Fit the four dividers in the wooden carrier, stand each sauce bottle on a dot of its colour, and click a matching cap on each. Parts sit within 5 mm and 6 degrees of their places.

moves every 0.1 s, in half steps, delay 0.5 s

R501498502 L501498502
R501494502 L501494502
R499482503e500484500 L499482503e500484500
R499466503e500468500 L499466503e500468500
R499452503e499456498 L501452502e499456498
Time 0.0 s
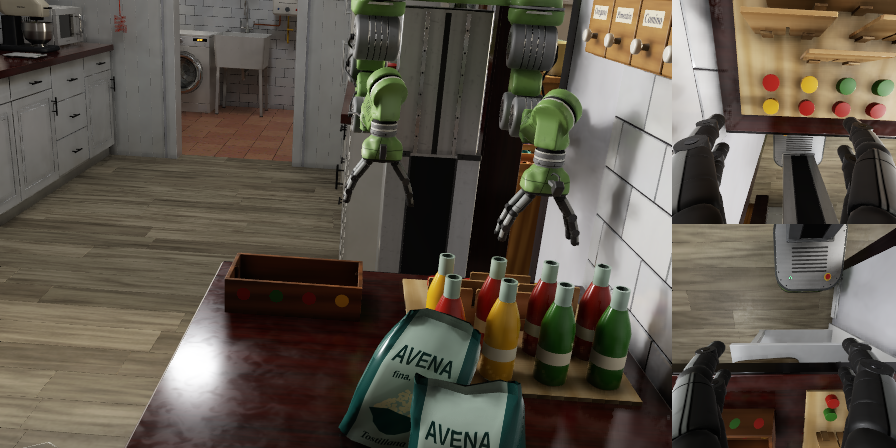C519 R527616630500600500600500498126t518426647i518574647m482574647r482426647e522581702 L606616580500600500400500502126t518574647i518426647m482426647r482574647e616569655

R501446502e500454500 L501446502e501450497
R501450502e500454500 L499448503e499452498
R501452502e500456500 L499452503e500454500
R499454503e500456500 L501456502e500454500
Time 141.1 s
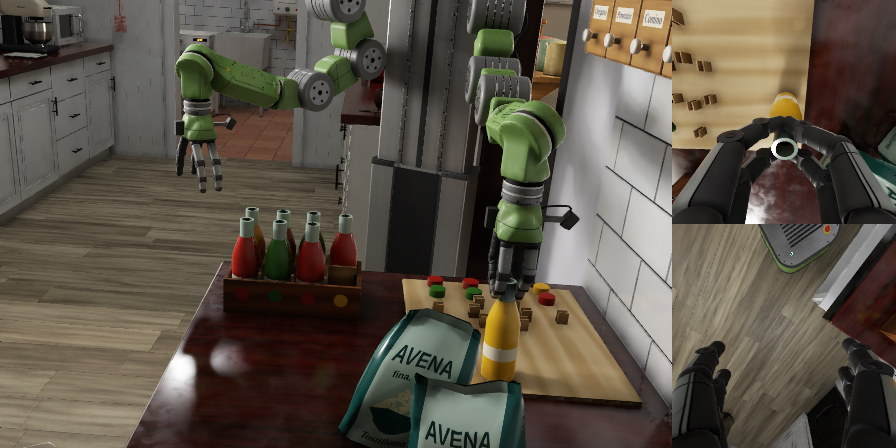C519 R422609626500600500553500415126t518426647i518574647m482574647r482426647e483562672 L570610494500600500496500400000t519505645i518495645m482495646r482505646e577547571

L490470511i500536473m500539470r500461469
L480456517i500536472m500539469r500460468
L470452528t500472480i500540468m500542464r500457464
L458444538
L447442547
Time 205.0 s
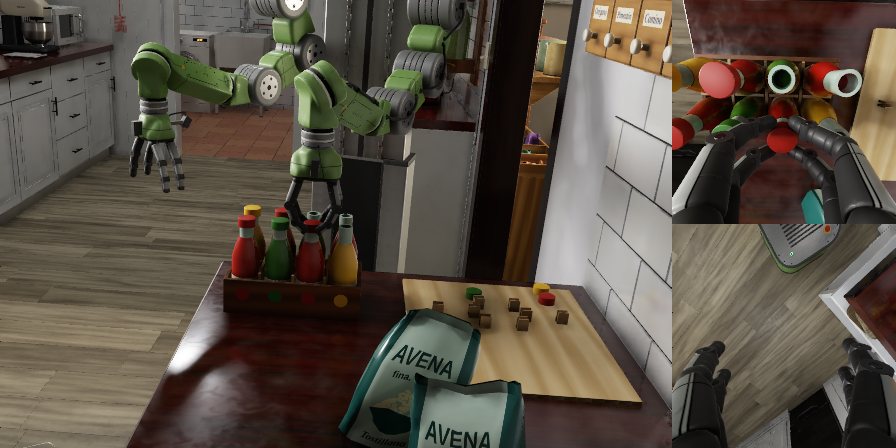C519 R399610622500600500569500428126t518426647i518574647m482574647r482426647e450562679 L491606547500600500600500496012t519512646i518484646m482484646r482512646e528563613

L532462510i500497500m500497500
L553480514
L578496519t499501500
L595502523
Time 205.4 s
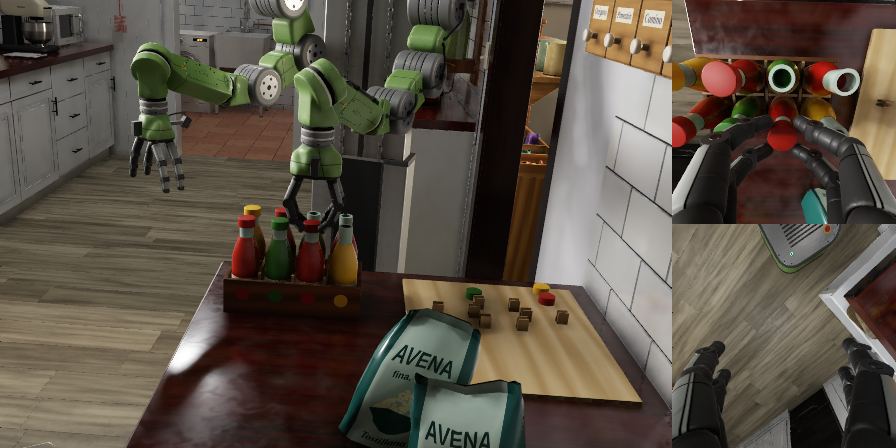C519 R399610622500600500569500428126t518426647i518574647m482574647r482426647e450562679 L491604547500600500600500496026t519520647i518478646m482478646r482519646e528562613

L604508527
L605512528
L604522527501500497500
L603532525
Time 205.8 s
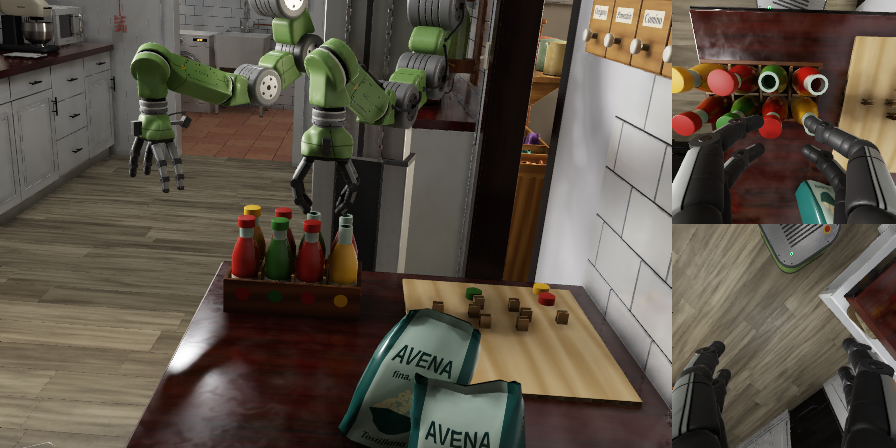C519 R399610622500600500569500428126t518426647i518574647m482574647r482426647e450562679 L497596549500600500600500496043t519530647i518470646m482470646r482530646e531559614

L598544524
L590554524
L588562523
L587566521
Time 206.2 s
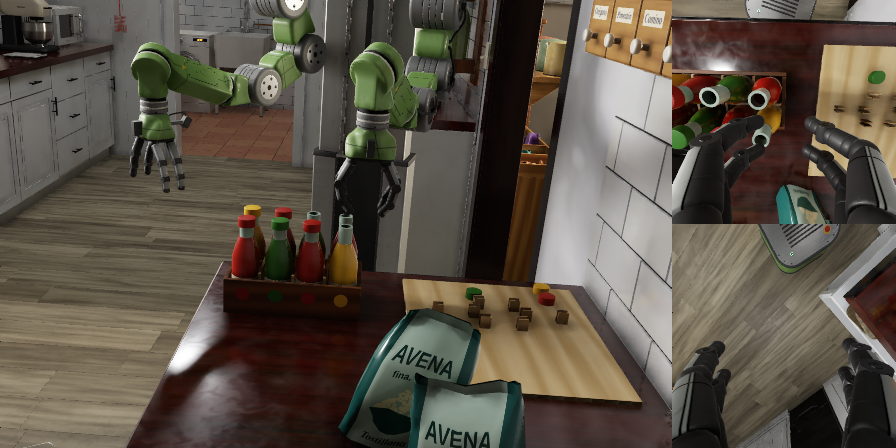C519 R400610622500600500569500428126t518426647i518574647m482574647r482426647e450562679 L518598554499600500600501496044t518530647i518470646m482470646r482530646e542562623

L585568522
L582568522
L582566522
L579564521
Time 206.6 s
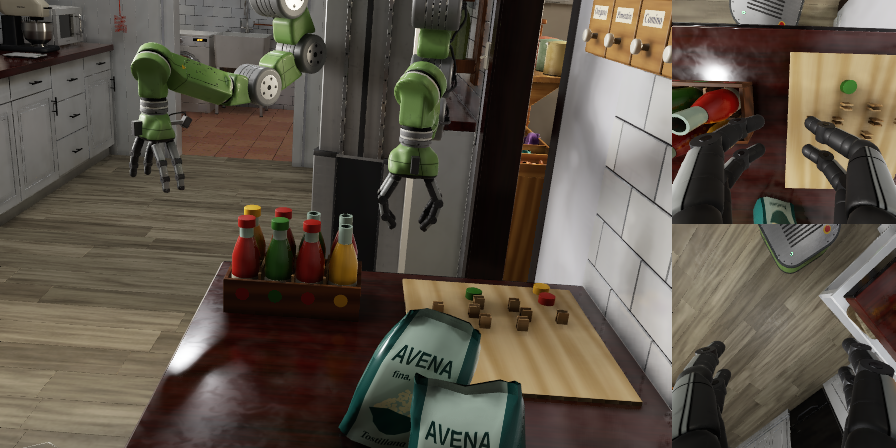C519 R399610622500600500569500428126t518426647i518574647m482574647r482426647e450562679 L539607558500600500600500496044t518530647i518470646m482470646r482530646e550569631

L571556519
L560548517
L542532511
L524520508
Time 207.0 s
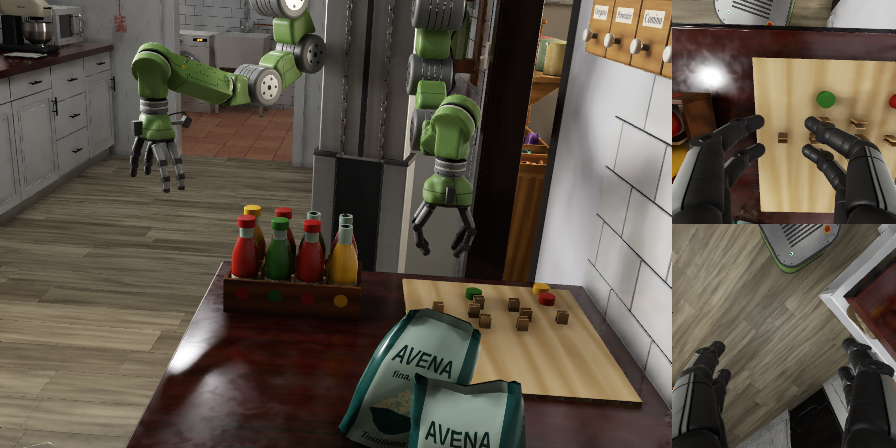C519 R400610622500600500569500428126t518426647i518574647m482574647r482426647e450562679 L557621563500600500600500496044t518530647i518470646m482470646r482530646e556577637

L511508507
L505502504
hold
hold
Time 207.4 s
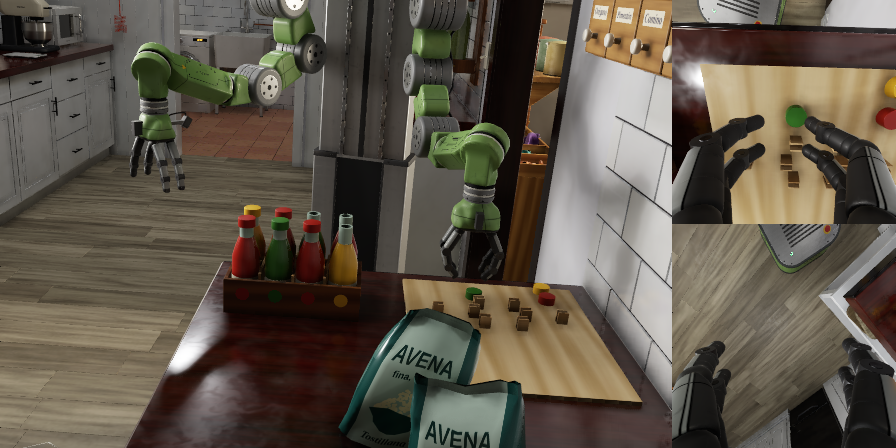C519 R400610622500600500569500428126t518426647i518574647m482574647r482426647e450562679 L572634566500600500600500496044t518530647i518470646m482470646r482530646e559582641

hold
hold
L498498501
L497498502
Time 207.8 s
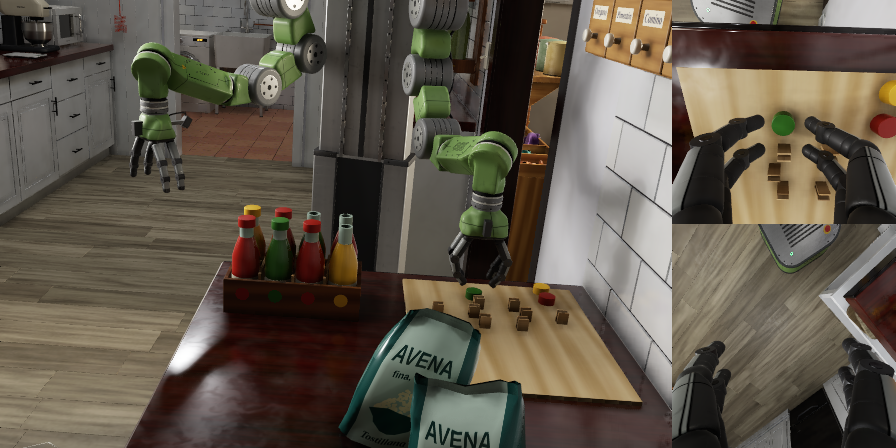C519 R400610622500600500569500428126t518426647i518574647m482574647r482426647e450562679 L576636567500600500600500496044t518530647i518470646m482470646r482530646e560582642

hold
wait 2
L501508502t500495500i500504500m500504500r500495500
L502520503
L502530503t500495500i500504500m500504500
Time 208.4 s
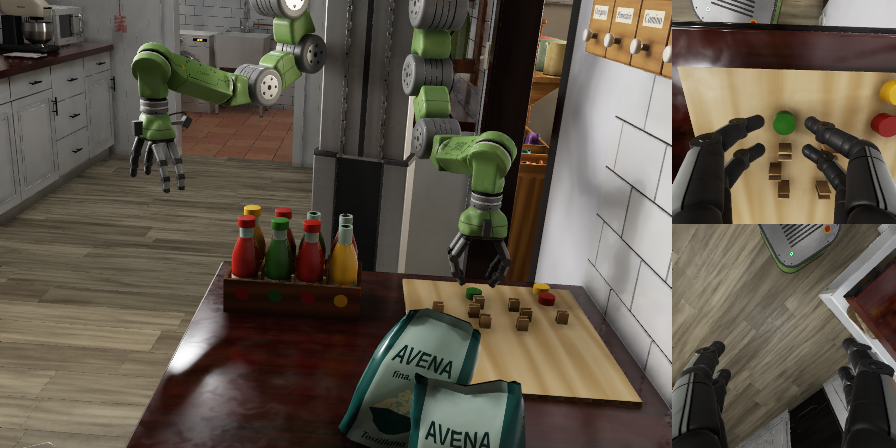C519 R400610622500600500569500428126t518426647i518574647m482574647r482426647e450562679 L575636567500600500600500496044t518530647i518470646m482470646r482530646e559582642

L501536502t500495500i500504500m500504500r500496500
L501530502t500495500i500504500m500504500r500496500
L501522502t500495500i500504500m500504500r500496500
Lt500495500i500504500m500504500r500496500
Lt500495500i500504500m500504500r500496500
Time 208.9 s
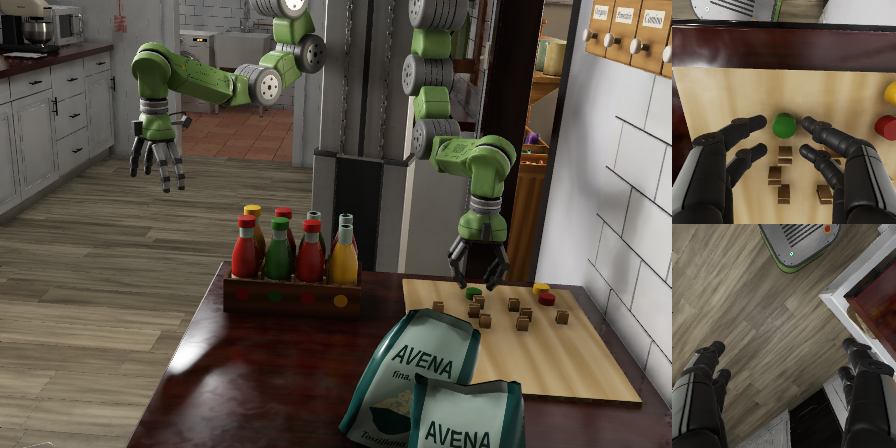C519 R400610622500600500569500428126t518426647i518574647m482574647r482426647e450562679 L575639567500600500600500496036t518526647i518473646m482473646r482526646e559583642

Lt500495500i500504500m500504500r500496500
Lt500495500i500504500m500504500r500496500
Lt500495500i500504500m500504500r500496500
Lt500495500i500504500m500504500r500496500
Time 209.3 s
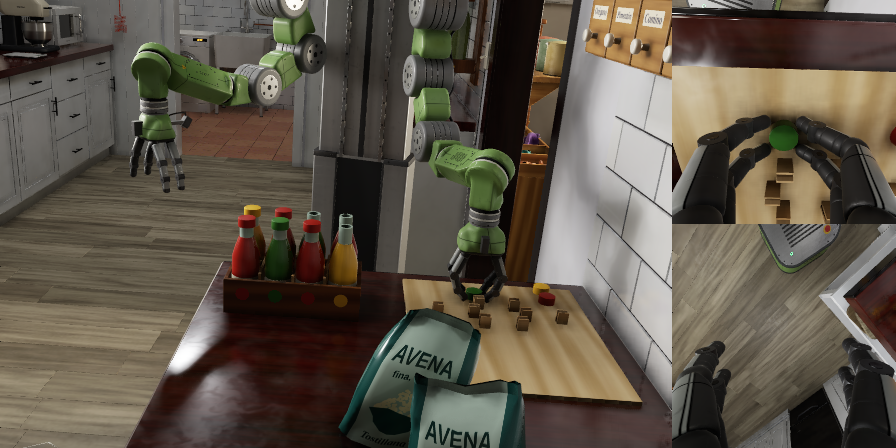C519 R400610622500600500569500428126t518426647i518574647m482574647r482426647e450562679 L575645567500600500600500496026t518520646i518478646m482478646r482522646e559584643

Lt500495500i500504500m500504500r500496500
Lt501500500i500504500m500499500r500496500
Li500499500r500496500
L499488503t500501499r500495500
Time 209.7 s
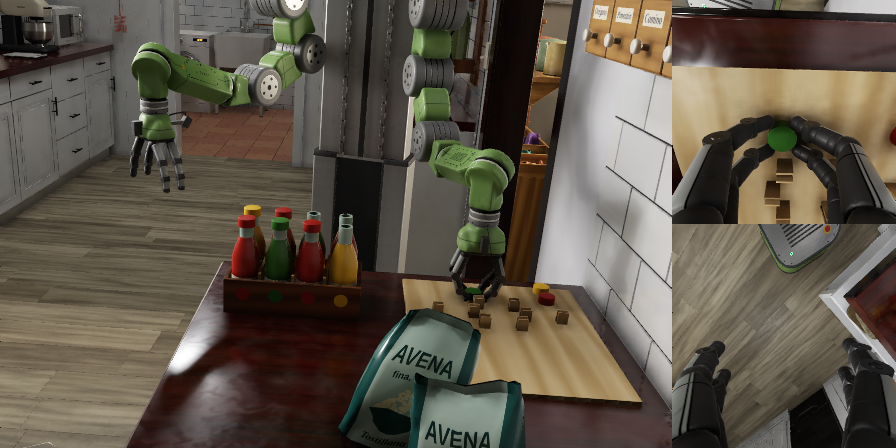C519 R400610622500600500569500428126t518426647i518574647m482574647r482426647e450562679 L575645567500600500600500496015t518514647i518482646m482482646r482517646e559584643

L497472502499500503500t500496499i500504499m500504499r500497499
L486450500m500505499
L469436500t500496499r500498498
L445426499r500497498
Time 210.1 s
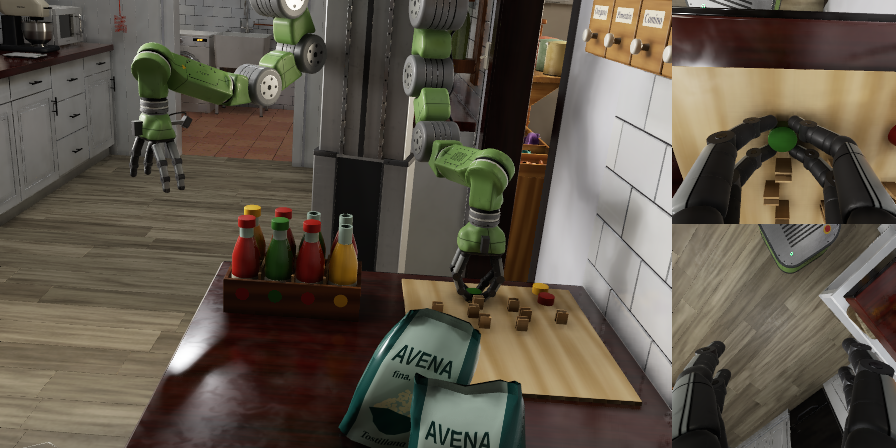C519 R400610622500600500569500428126t518426647i518574647m482574647r482426647e450562679 L575645567501600500600499496011t518512647i518484647m482484646r482514646e559584643

L425424497
L418424497i500505498
L417424495
L418426497
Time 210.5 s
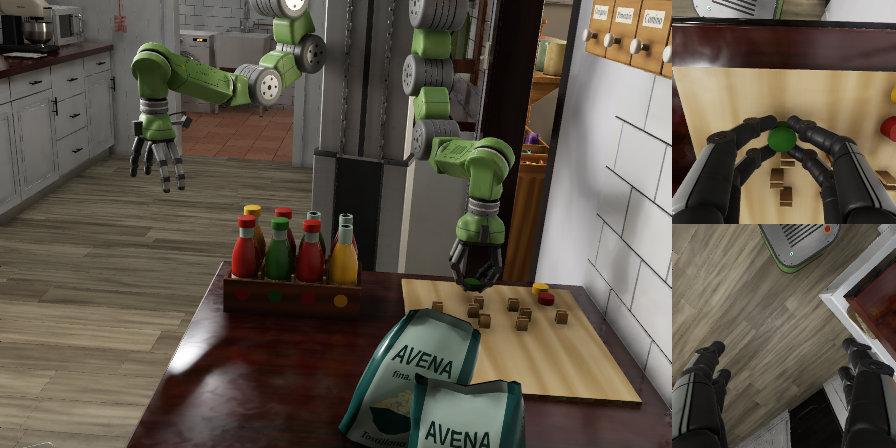C519 R400610622500600500569500428126t518426647i518574647m482574647r482426647e450562679 L573638567499600500600501496010t519511647i518485647m482484646r482512646e559583643

L418426497
L416426498
L414428498
L411436497
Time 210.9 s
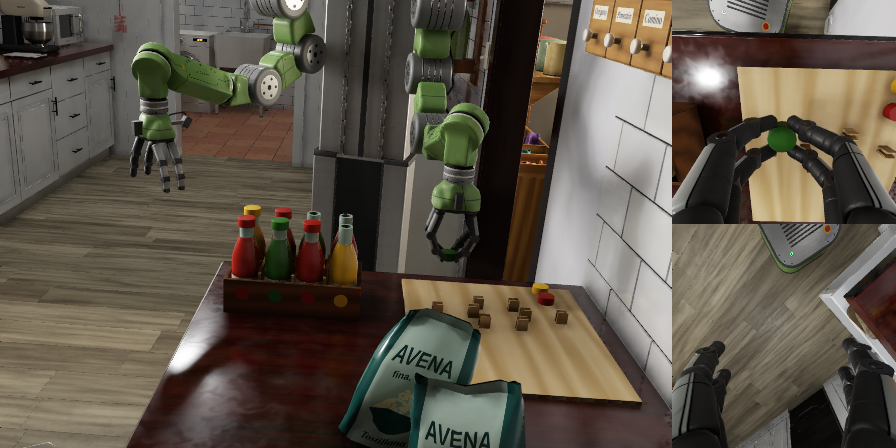C519 R399610622500600500569500428126t518426647i518574647m482574647r482426647e450562679 L558622566500600499600500496009t519510646i518485647m482485646r482512646e556580642

L406446497
L401456496
L396468497
L394480496
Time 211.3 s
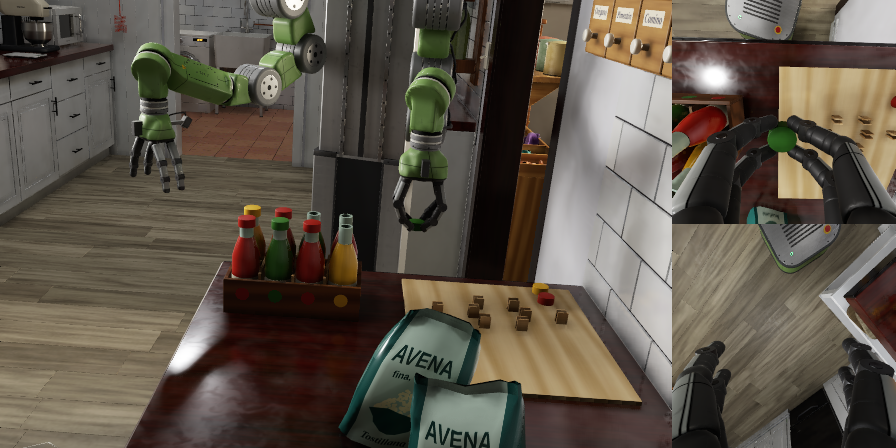C519 R400610622500600500569500428126t518426647i518574647m482574647r482426647e450562679 L540606566500600499600500496009t519510646i518485646m482485646r482512646e552572638

L394490496
L404496497
L422498499
L445498499
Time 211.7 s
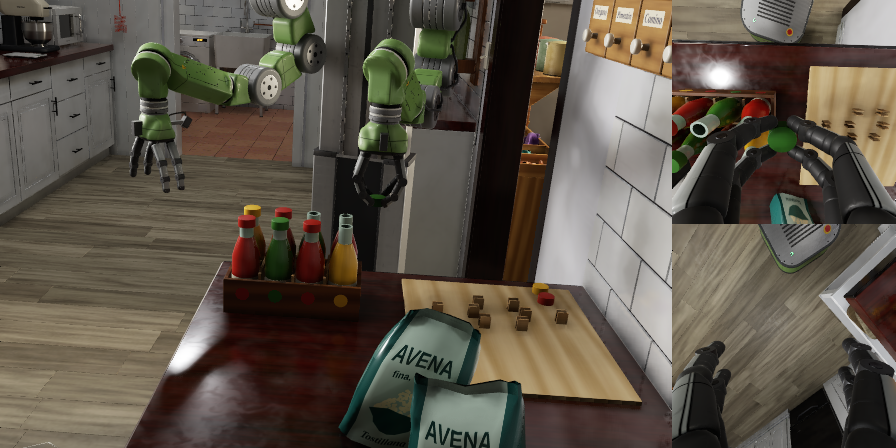C519 R399610622500600500569500428126t518426647i518574647m482574647r482426647e450562679 L522597565500600500600500496009t519510646i518485646m482485646r482512646e545562633

L467498500
L487498501
hold
hold
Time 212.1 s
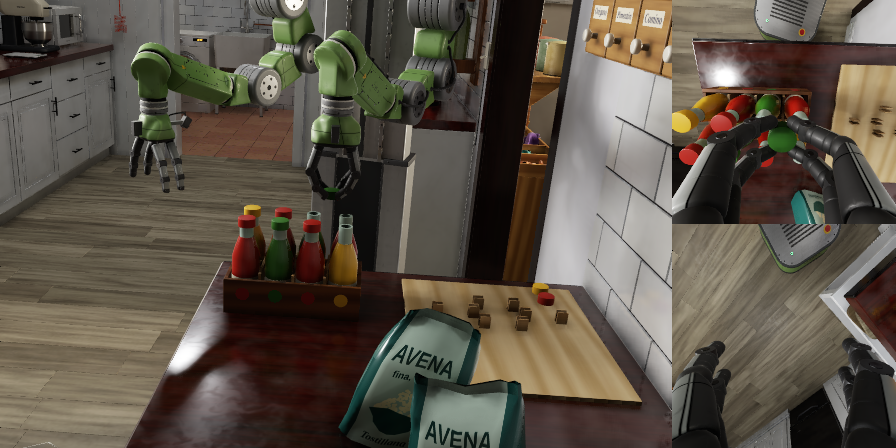C519 R399610622500600500569500428126t518426647i518574647m482574647r482426647e450562679 L498594564500600500600500496009t519510646i518485646m482485646r482512646e535559627

hold
hold
hold
L506500501
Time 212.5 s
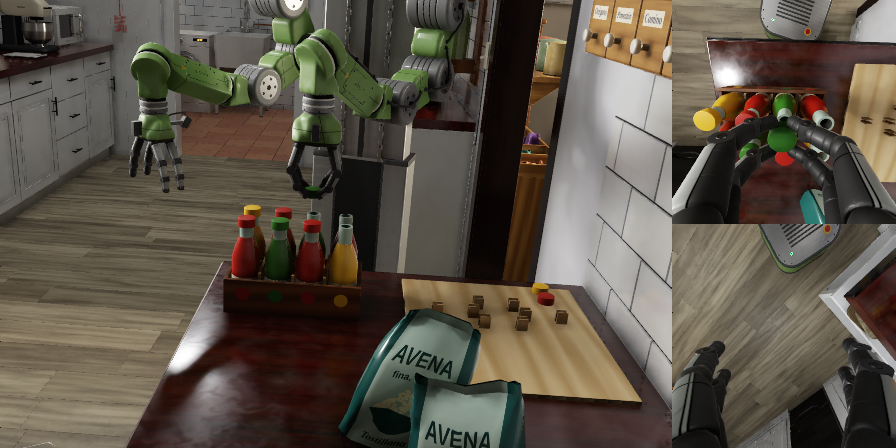C519 R399610622500600500569500428126t518426647i518574647m482574647r482426647e450562679 L491594564500600500600500496009t519510646i518485646m482485646r482512646e530559624

hold
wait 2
L501508502
L503518501
L503530501e501516502
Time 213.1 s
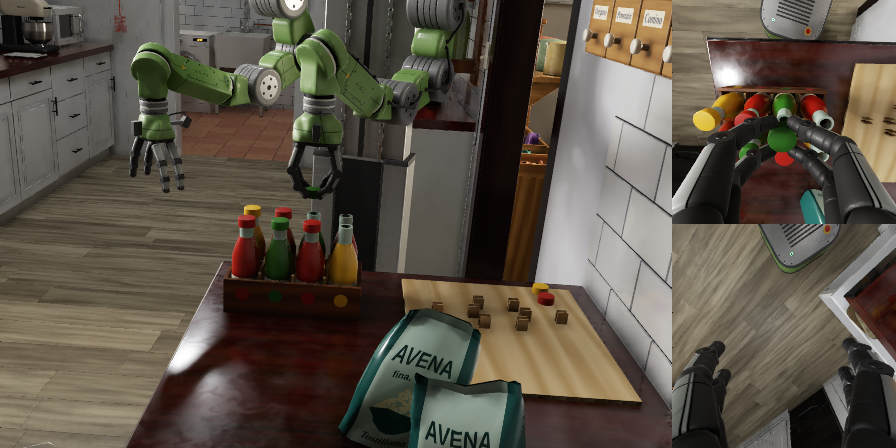C519 R399610622500600500569500428126t518426647i518574647m482574647r482426647e450562679 L491594563499600500600501496009t519510646i518485646m482485646r482512646e530560624

L503536501500500500500e503512505
L504536502e503512505
L504530502
L504522502
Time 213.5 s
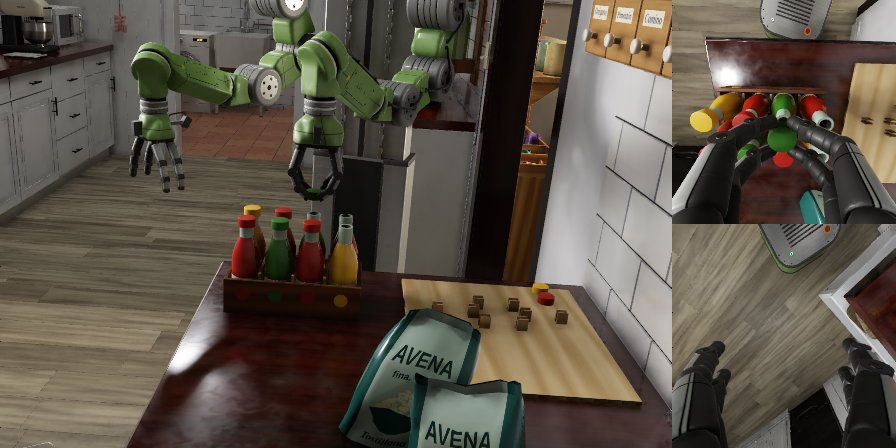C519 R399610622500600500569500428126t518426647i518574647m482574647r482426647e450562679 L491595563500600500600500496009t519510646i518485646m482485646r482512646e530560624

L503516501
L501508502
hold
hold
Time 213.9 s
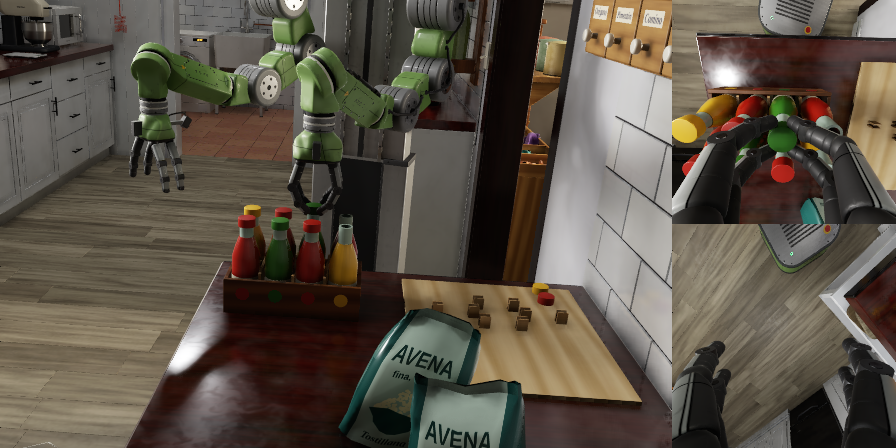C519 R399610622500600500569500428126t518426647i518574647m482574647r482426647e450562679 L492603563500600500600500496009t519510646i518485646m482485646r482512646e531563625

L503502501m500504499r500498500
Li500503499m500503499
Lt500499500i500501500m500501500r500499500
L503504501t500501500i500499500m500499500r500500499
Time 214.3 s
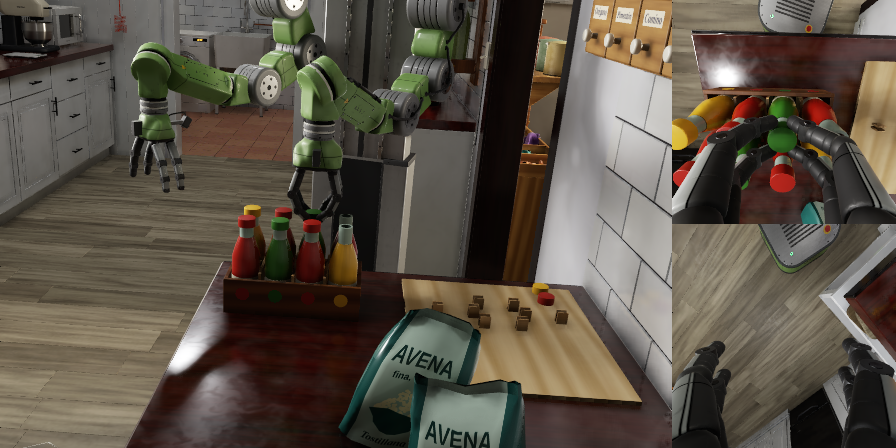C519 R399610622500600500569500428126t518426647i518574647m482574647r482426647e450562679 L492606563500600500600500496009t519510646i518485646m482485646r482512646e532565626

Lt500502500i500499500m500498500r500501500
L504506502t500502500i500498500m500497500r500502500
Lt500503500i500497500m500497500r500503500
Lt500507500i500494500m500494500r500506500
L501486502t500513500i500488500m500489500r500512500
L501470502t500515500i500487500m500487500r500514500
L507452503i500492500m500491500
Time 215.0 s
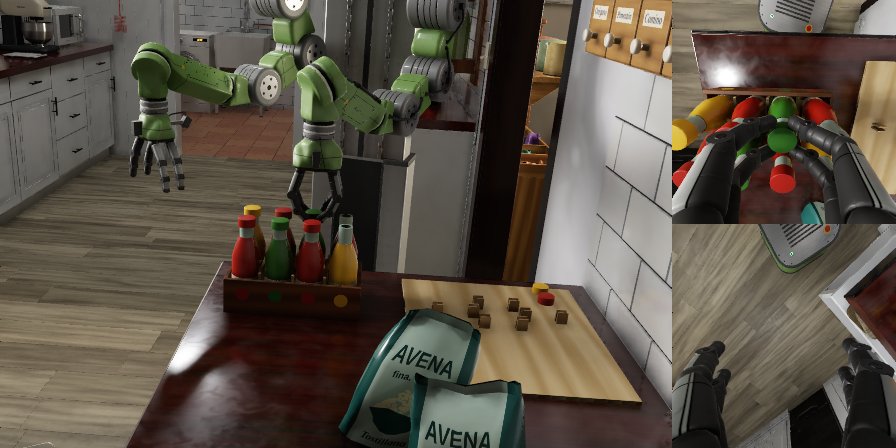C519 R399610622500600500569500428126t518426647i518574647m482574647r482426647e450562679 L492606563500600500600500496011t519511646i518484646m482484646r482513646e532566626

L517448504i500497500m500497500
L539462506
L565482509
L588496513r500501501
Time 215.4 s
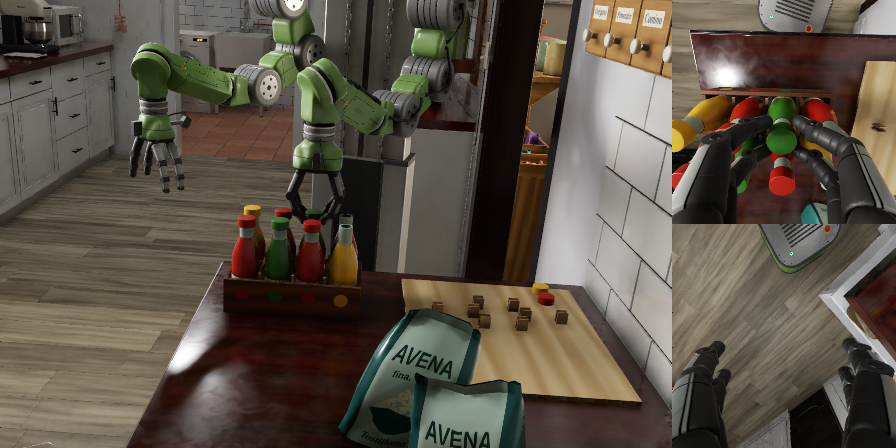C519 R399610622500600500569500428126t518426647i518574647m482574647r482426647e450562679 L492606563500600500600500496025t519519647i518478646m482477646r482519646e532566626

L607504513
L614510516
L614514516
L614522516
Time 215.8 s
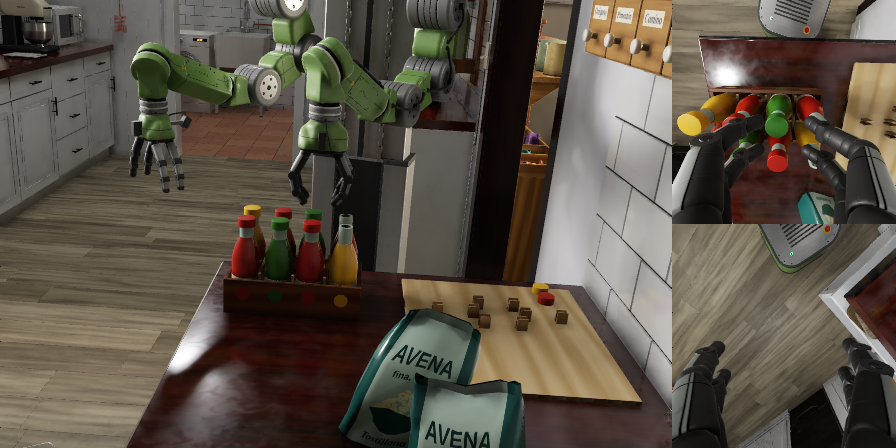C519 R399610622500600500569500428126t518426647i518574647m482574647r482426647e450562679 L495597564499600500600500496044t519530646i518470647m482469646r482529646e533560626

L611528515
L610536514501500497500
L606542514
L606546514
